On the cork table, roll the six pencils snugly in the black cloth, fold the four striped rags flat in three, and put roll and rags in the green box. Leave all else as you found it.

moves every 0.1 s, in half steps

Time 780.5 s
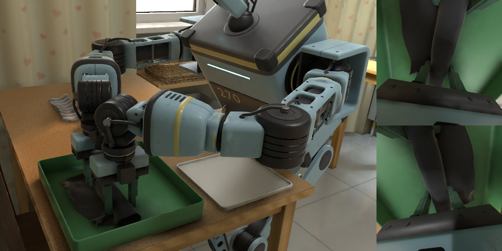C524 R454628440500600499415500448042e447570518 L470627415499600499586501552043e545572399

R500500500500500500497
R498500499500500500496 L500500500500500500497
L500500500500500500509
R500500500500500500497 L500500500500500500497
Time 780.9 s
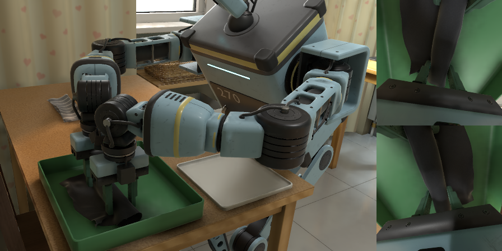C524 R454628440500600499415500448035e447570518 L470627415499600499586501552039e545572399

hold
R500500500500500500497 L500500500500500500497
hold
hold
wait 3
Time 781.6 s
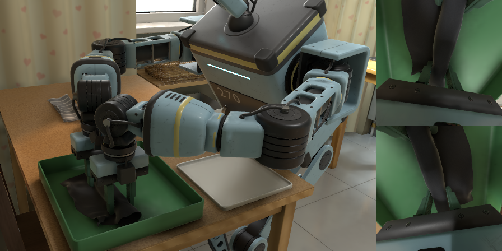C524 R454628440500600499415500448033e447570518 L470627415499600499585501552034e545572399

hold
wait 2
R500494500501500498500 L500494500501500498500
R500488500 L500490500502500496500
R498486499502500496500 L498486499502500496500
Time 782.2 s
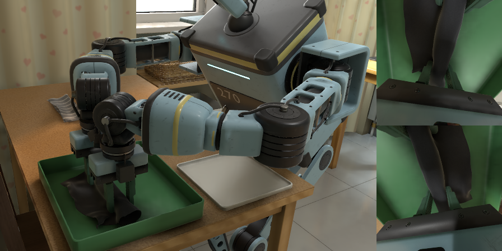C524 R454626440501600500415501448033e447569518 L470626415501600500585499552034e545572399

R498486499504500495500 L498486499502502495500
R498484499 L498484499502502495500
R498484499502500496500 L498484499502500495500
R498484499502500495500 L498482499504500495500
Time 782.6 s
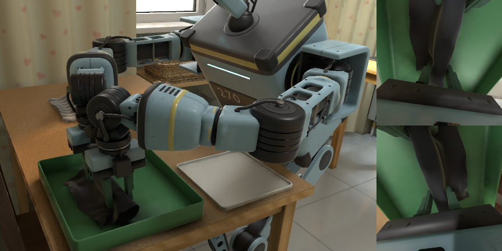C524 R453623440505600502415505448033e447568517 L469622414504600502586495551034e543570400

R499482497503500493500 L498480499504500495497
R499478497505500493500e510484487 L496478498503500493496
R498478499505500493500 L496478498503500493500
R496480498505500493500 L498480499505500493500
